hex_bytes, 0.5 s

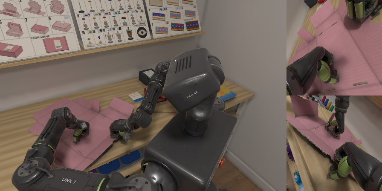R -120 698 621, -15 99 6, -90 -16 41, 9, tips 16 16 107, 20 37 69, 6 44 74, -10 41 66, -21 39 60. L -294 722 636, -8 98 -16, -40 -18 -90, 7, tips 12 -19 106, 20 -37 68, 6 -44 74, -10 -40 66, -22 -39 60. Base. Camera 1466, 1 57 82, 100 -2 0

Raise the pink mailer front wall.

7859FE6F6837812803E7F800800800800800800800800800800800800800800800800800800800800800E95800800800800800800800800800800800800800800800800800800
